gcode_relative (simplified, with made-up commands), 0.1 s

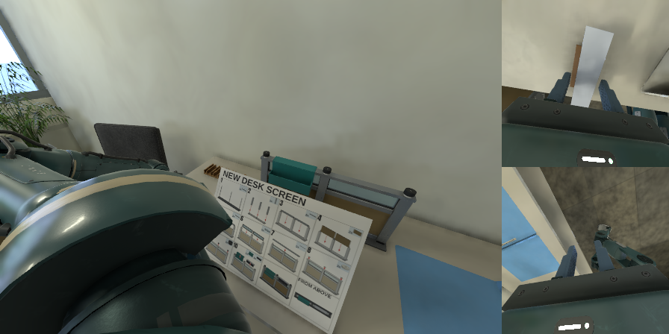R 276 -371 290, 0 0 -100, -96 -28 0, 34. L 105 610 61, 1 1 -100, 40 -91 0, 54. Base. Head 55 33. Camera 80 73 582, 48 68 -55, 82 -57 0

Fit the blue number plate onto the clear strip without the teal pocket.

T2 G91 G1 X-0.1 Y0.3 Z-0.2 A0.0 B0.0 C0.0 S30.7
